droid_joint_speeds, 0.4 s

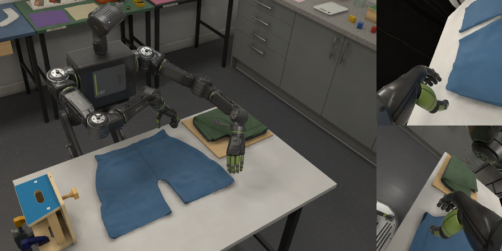R joints 79 -5 -89 101 69 -66 23, 281 198 68, -2 -12 -99, 9 99 -13, 52, tips 15 13 124, 21 80 125, 4 80 125, -13 81 122, -28 83 109. L joints 70 36 -55 47 92 -57 -57, 691 296 73, 24 0 -97, -62 77 -16, 52, tips 15 -13 124, 21 -80 125, 4 -80 125, -12 -81 122, -27 -82 110. Torso joints 318. Base. Camera 1635 -645 1315, -64 46 -62, 56 83 5

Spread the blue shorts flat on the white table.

[-0.07, 0.04, -0.07, 0.05, -0.10, 0.06, 0.00, 0.49, -0.001, 0.003, 0.000, 0.000, 0.000, 0.000, 0.000, -0.003, 0.000, 0.000, -0.003, 0.000, 0.000, 0.000, 0.000, -0.04, -0.09, 0.03, -0.15, 0.04, -0.02, -0.21, 0.48, 0.000, -0.003, 0.000, 0.000, 0.003, 0.000, 0.000, 0.003, 0.000, 0.000, 0.000, 0.000, 0.000, 0.003, 0.000, 0.000, 0.000, 0.000, 0.000]
